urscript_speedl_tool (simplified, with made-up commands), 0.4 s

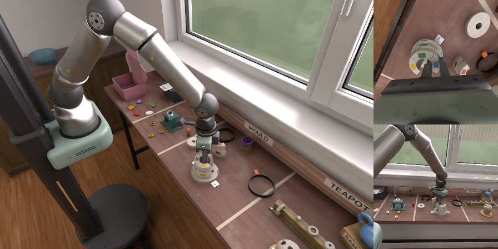R 37 622 574, 1 100 1, 22 -1 98, 18. Base. Camera 689, -3 63 77, 100 5 0

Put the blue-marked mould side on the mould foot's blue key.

speedl(in_tool([-0.001, 0.000, 0.004, 0.00, 0.00, 0.01]), a=5)
rq_move(174)
set_base([0.000, 0.000, 0.000])
